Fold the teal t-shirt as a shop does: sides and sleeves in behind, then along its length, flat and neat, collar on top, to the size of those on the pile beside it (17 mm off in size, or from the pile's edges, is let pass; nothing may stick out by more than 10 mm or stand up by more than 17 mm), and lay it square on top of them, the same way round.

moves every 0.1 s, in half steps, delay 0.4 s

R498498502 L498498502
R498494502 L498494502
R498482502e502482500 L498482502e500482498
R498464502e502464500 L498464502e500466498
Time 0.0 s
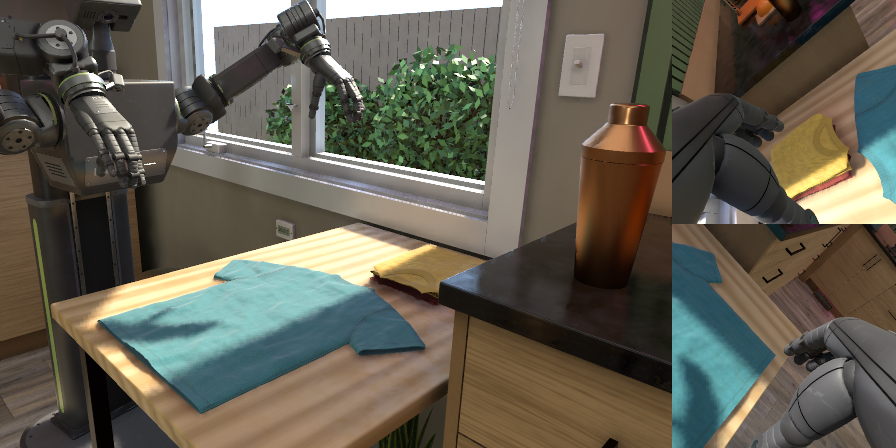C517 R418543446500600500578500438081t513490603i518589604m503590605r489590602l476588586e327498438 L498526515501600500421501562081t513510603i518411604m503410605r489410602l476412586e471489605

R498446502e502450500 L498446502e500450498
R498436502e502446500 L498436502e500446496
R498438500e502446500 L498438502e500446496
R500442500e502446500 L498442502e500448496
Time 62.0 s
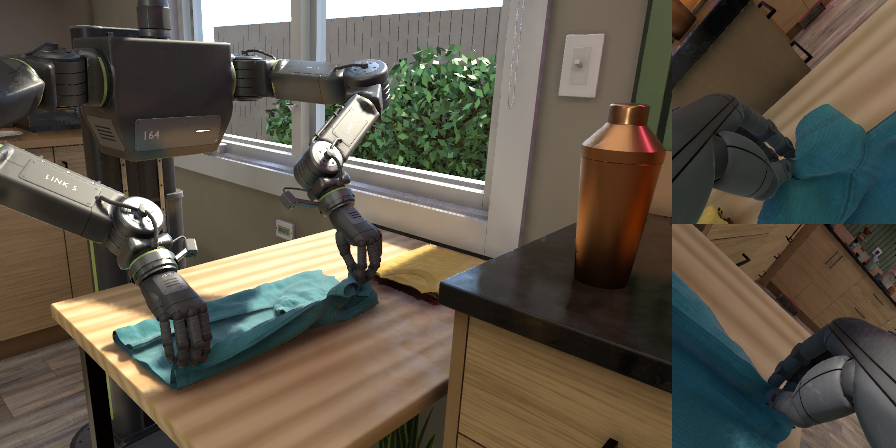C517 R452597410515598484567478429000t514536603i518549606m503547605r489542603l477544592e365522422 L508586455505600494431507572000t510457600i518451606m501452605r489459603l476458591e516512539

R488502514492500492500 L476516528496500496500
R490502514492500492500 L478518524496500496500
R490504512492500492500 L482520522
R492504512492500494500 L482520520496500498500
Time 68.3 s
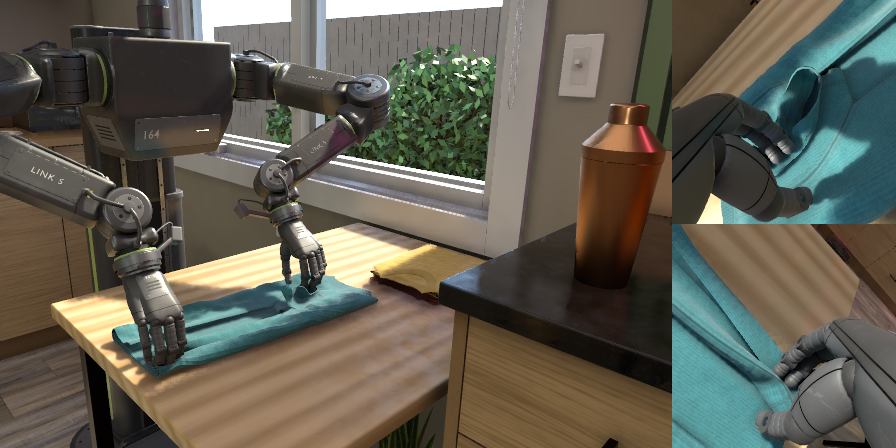C517 R438602422490599511568515428030t513518605i518561606m503561605r489561602l477562592e362517422 L482601483495600505432493573031t513482604i518439605m503439605r489439602l477437591e517521544

R490500510502500502500 L478500524e498502496
R492498508 L482500520e498498494
R492498508 L484500518e498492490
Rm500500501 L488500514502500500500e496488486
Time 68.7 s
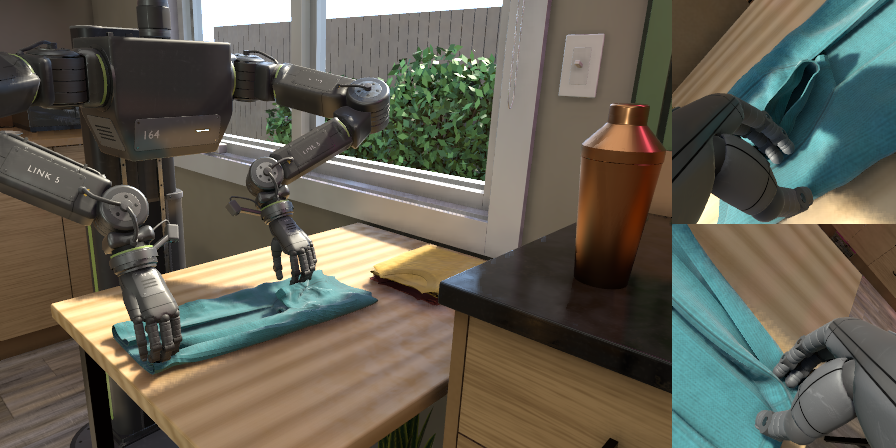C517 R436602424489599512567516428030t513518605i518561606m503561605r489561602l477562592e360516422 L477601488495600505432492573031t513482604i518439605m503439605r489439602l477437591e517522545

R496498506i500500499 L492498510e498482486
R498496504 L496494506e498484490
R498492504 L498490504e500484494
R498484506496500498500 L498482504498500500500e500482496
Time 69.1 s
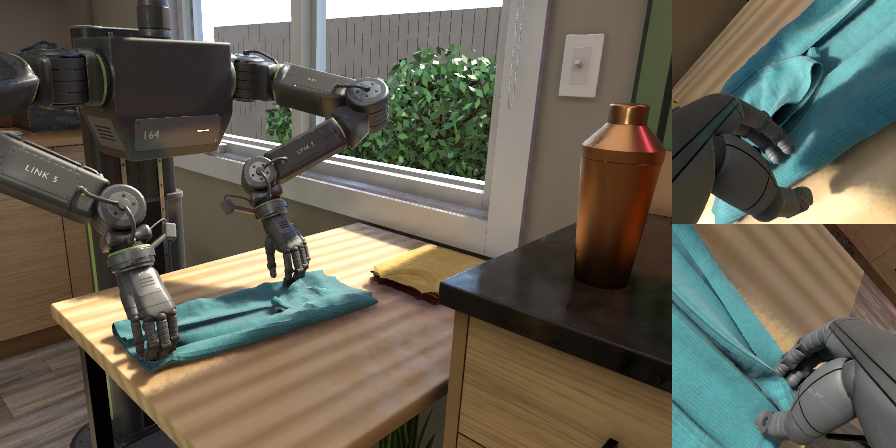C517 R434602426488598513567517428030t513518605i518561606m503561605r489561602l477562592e359516422 L474601491495600505432492573031t513482604i518439605m503439605r489439602l477437591e517522544

R498476508494500496500 L498476504496500498500e500472492
R496468508494500494500i500500501 L496466506496500496500e498460486
R496462508492500492500 L496460506496500496500e492446478
R496460508492500492500e486494506 L496454506496500496500e490436478
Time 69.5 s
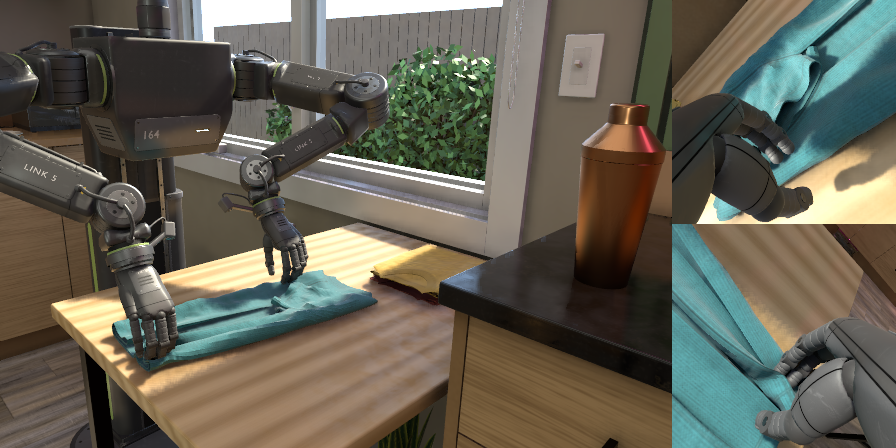C517 R434601426488598513567517428030t513518605i518561605m503561606r489561602l477562592e359516422 L473600492495600506432492573031t513482604i518439605m503439605r489439602l477437591e517520542

R496458510490500492500 L496452504496500496500e488432478
R494458512492500492500 L496454506496500496500e486434480
R496458512492500492500 L496456506496500496500e484430480
R496462510492500492500 L498460506496500496500e482440484
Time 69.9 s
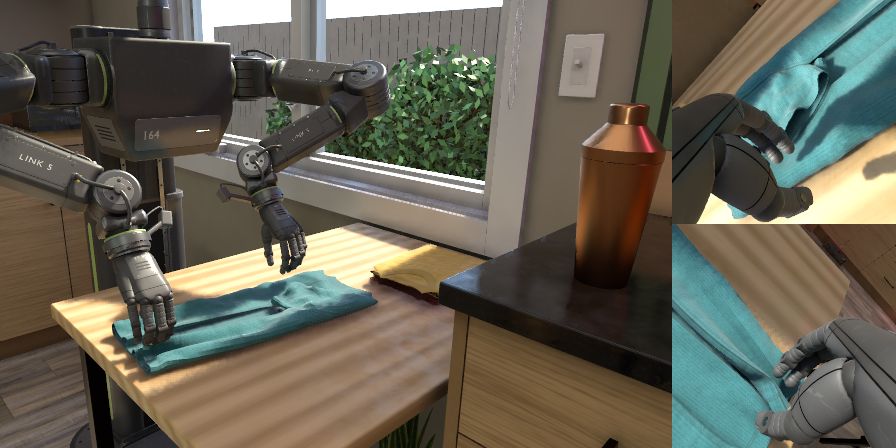C517 R434596427492599509568512428030t513518605i518561606m503561606r489561602l477562592e356515423 L472594492497600504432495573031t513482604i518439605m503439605r489439602l477437591e516514539

R498468508492500494500 L498464504e482448488
R498476506 L498474504498500498500e484462490
R498482506496498498500 L498482504e490470494
Le494482496
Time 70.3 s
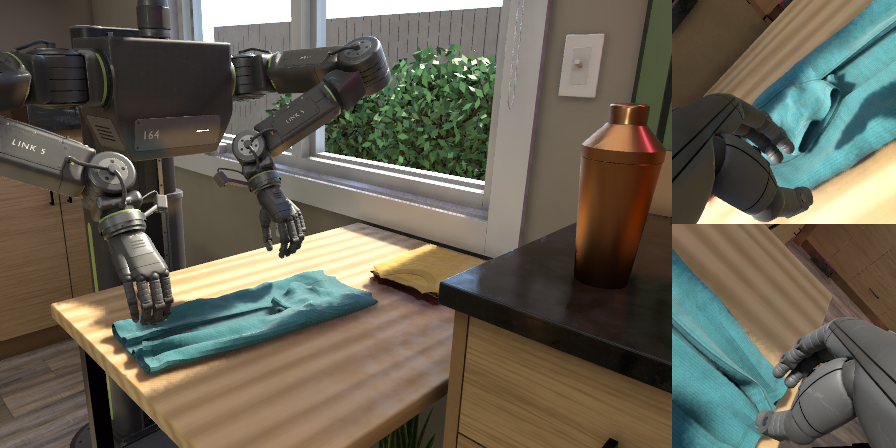C517 R433589428497600503568505427030t513518605i518561606m503561606r489561602l477562592e352513424 L472587493499600501432498573031t513482604i518439605m503439605r489439602l477437591e514502536

R500496502500500498500
R500498502
hold
hold
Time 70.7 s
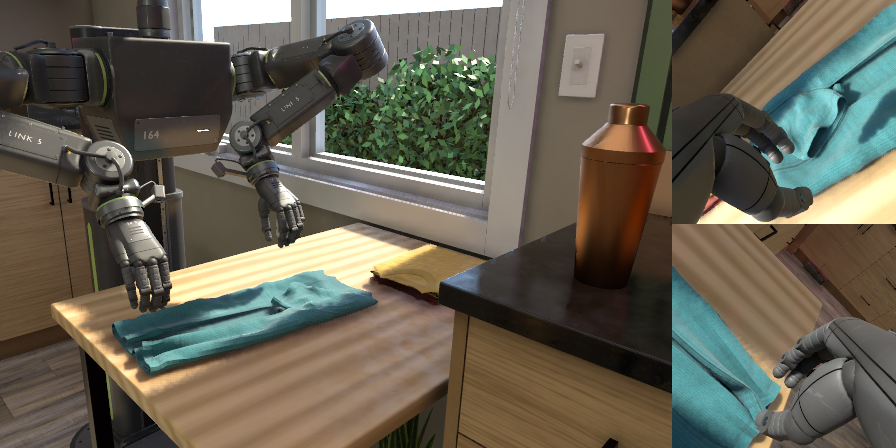C517 R433585429499600500569501427030t513518605i518561606m503561606r489561602l477562592e349513424 L472582493500600500432500573031t513482604i518439605m503439605r489439602l477437591e512494534

R502500502500500502500
R504502500502500504500
R506504496506500506500
R510508492508500508500
R512512490512500510500
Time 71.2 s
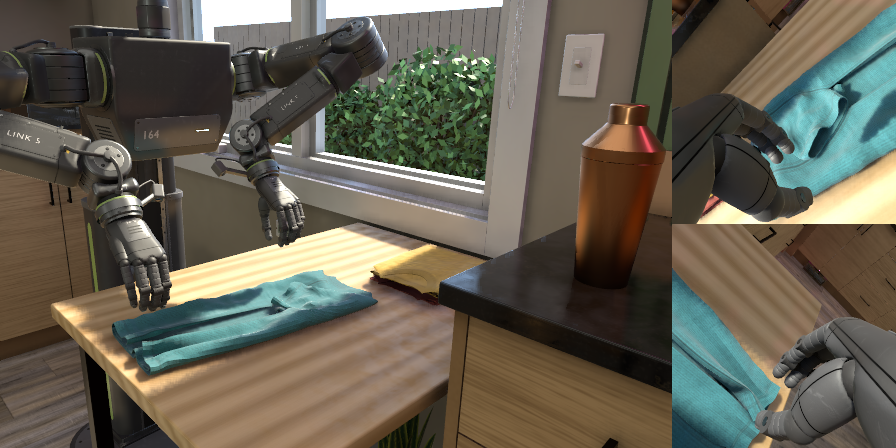C517 R433585429500600501568501427030t513518605i518561606m503561606r489561602l477562592e349512425 L472582493500600500432500573031t513482604i518439605m503439605r489439602l477437591e511493534

R514514488514500514500
R516518488516500516500
R516520488518500518500
R514524488520500518500
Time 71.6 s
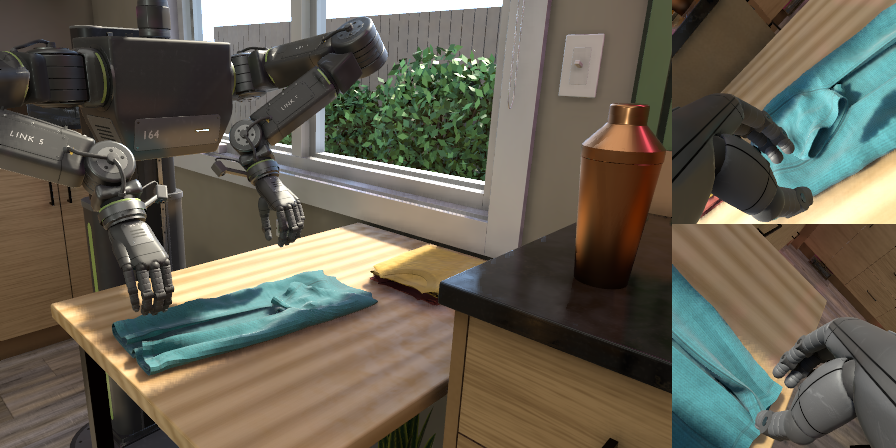C517 R434586428496600504568506427030t513518605i518561606m503561606r489561602l477562592e351512424 L472582493500600500432500573031t513482604i518439605m503439605r489439602l477437591e511493534

R512526490522500520500
R512528492522500520500
R510530496520500518500
R506530498518500518500
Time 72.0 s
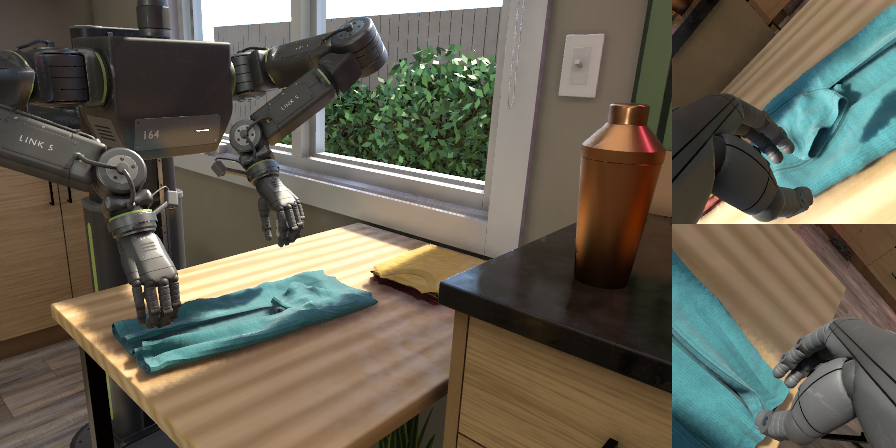C517 R436589426486598514567520429030t513518605i518561606m503561606r489561602l477562592e357511422 L472582493500600500432500573031t513482604i518439605m503439605r489439602l477437591e511493534

R504528498516500516500
R502524500514500514500
R502520502512500510500e532502498
R500516502508500508500e526500498
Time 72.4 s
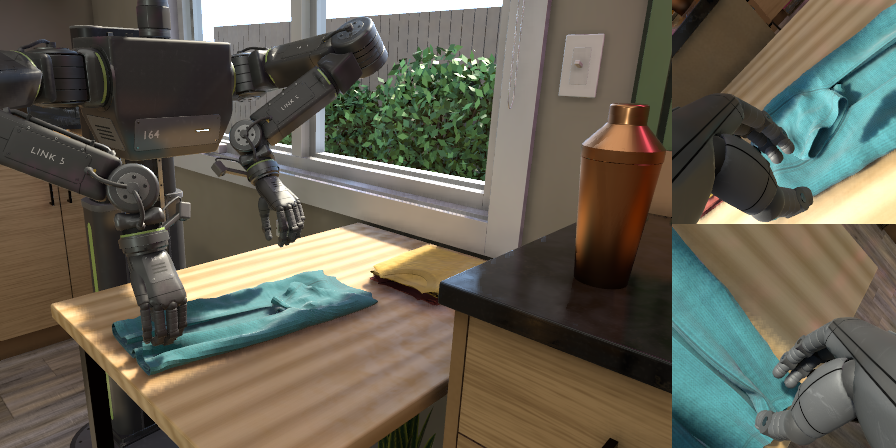C517 R438595424475593527564537432030t513518605i518561606m503561606r489561602l477562592e364512421 L472582493500600500432500573031t513482604i518439605m503439605r489439602l477437591e511493534

R498510502506500506500e514504500
Re506504500
hold
hold
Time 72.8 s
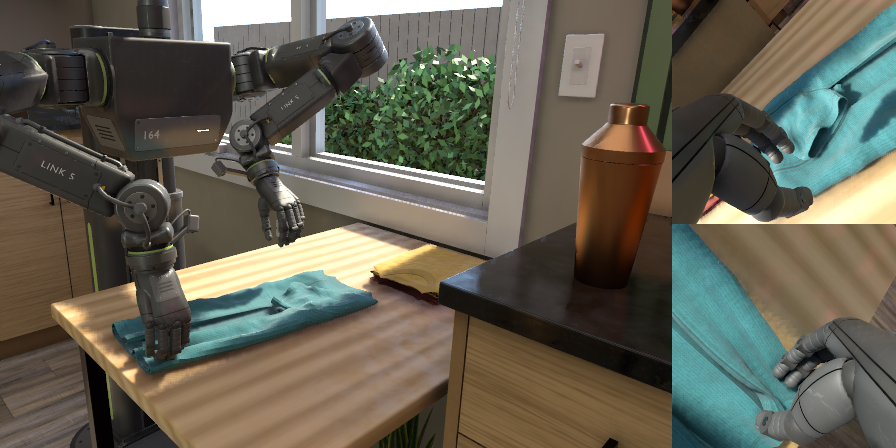C517 R438599424467588535560548436030t513518605i518561606m503561606r489561602l477562592e370513421 L472582493500600500432500573031t513482604i518439605m503439605r489439602l477437591e511493534

hold
hold
hold
hold
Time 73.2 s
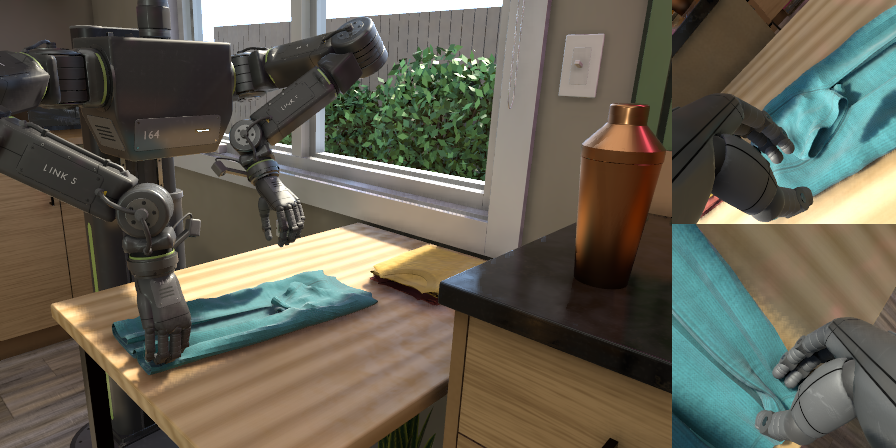C517 R438600424466586537559550437030t513518605i518560606m503561606r489561602l477562592e372513420 L472582493500600500432500573031t513482604i518439605m503439605r489439602l477437591e511493534

R500500502
hold
R500498502
R500498502
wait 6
R502498500
R504498496
R506500494
R506500492
R508498492
R510498490
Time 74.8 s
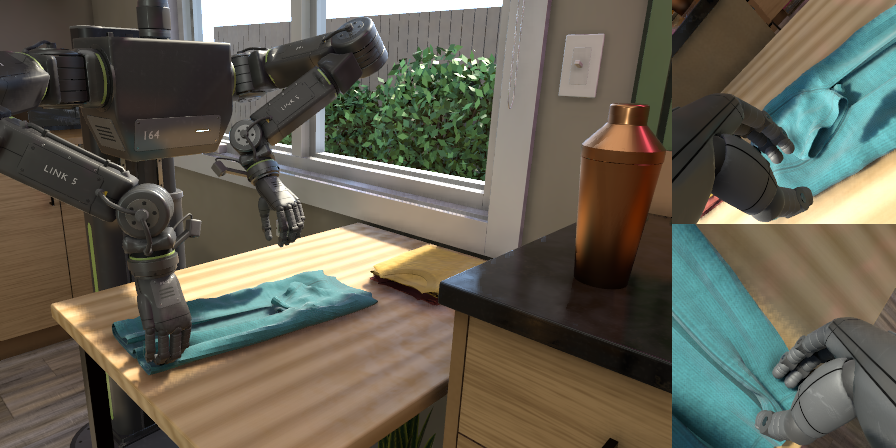C517 R438600424466586537559550437030t513518605i518560606m503561606r489561602l477562592e372513420 L472582493500600500432500573031t513482604i518439605m503439605r489439602l477437591e511493534

R510498490
R510498490
R510498488
R510498490
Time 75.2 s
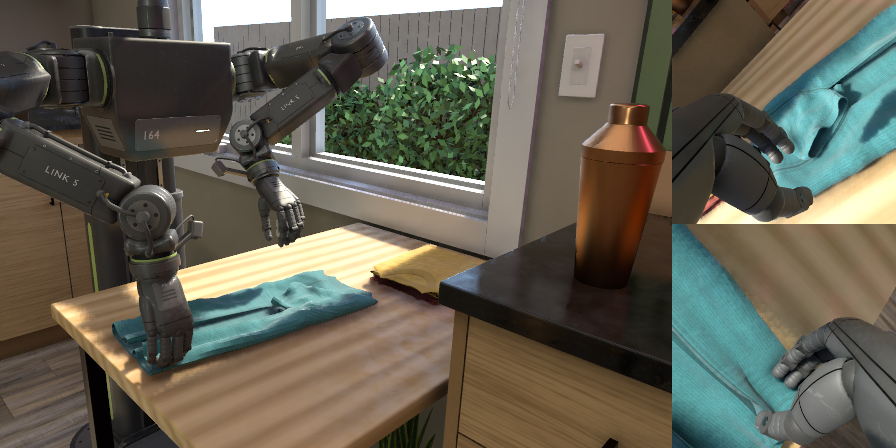C517 R439600423466586537559550437030t513518605i518560606m503561606r489561602l477562592e373514420 L472582493500600500432500573031t513482604i518439605m503439605r489439602l477437591e511493534

R508498490
R506498492
R506498496
R504498498
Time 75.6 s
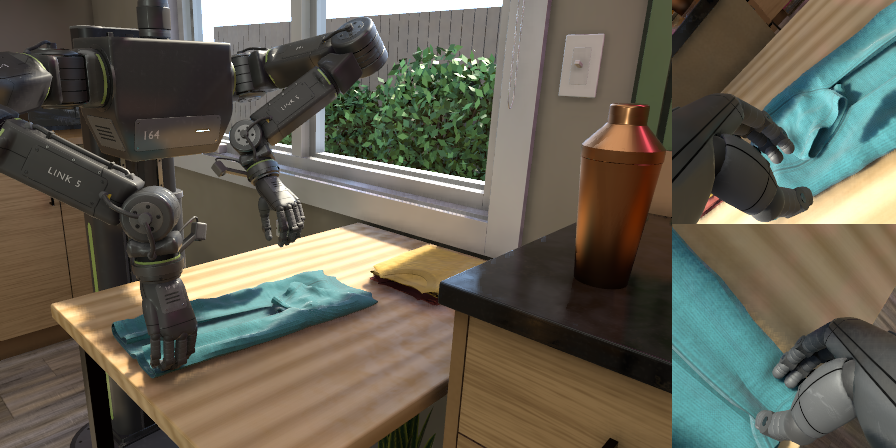C517 R441600420465586537559550437030t513518605i518560606m503561606r489561602l477562592e375514420 L472582493500600500432500573031t513482604i518439605m503439605r489439602l477437591e511493534

hold
hold
R500500502
hold
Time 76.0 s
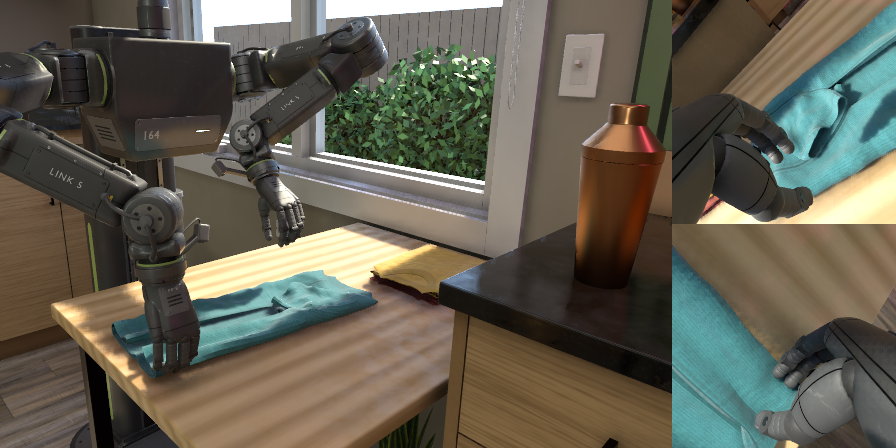C517 R442600419466586537559550437030t513518605i518560606m503561606r489561602l477562592e376514421 L472582493500600500432500573031t513482604i518439605m503439605r489439602l477437591e511493534

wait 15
R500496502t500497500i500503500m500502500r500503500l500503500 Lt500503500i500497500m500497500r500497500l500497500
R500492502498498500500m500503500 L502498504500502500500
R500488502498496498500l500503500 L504496506500504500500
R500482502498494496500 L506496506500506500500
R500476504500492496500 L506494508500510500500
R502472504500490496500 L508494510500512500500
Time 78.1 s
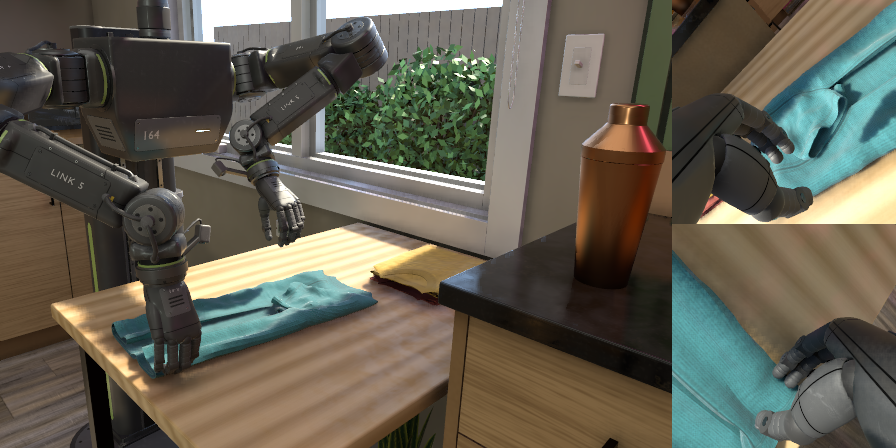C517 R443600418466586537559550437031t513518605i518561606m503561606r489561602l477563592e376514421 L472582493500600500432500573031t513482604i518439605m503439605r489439602l477437591e511493534

R502468506498488494500 L512492512500514500500
R504464508498486494500 L516490512500516500500
R508458510498484492500 L518490512500518500500
R510456512498482492500 L518490514498520500500e518492548
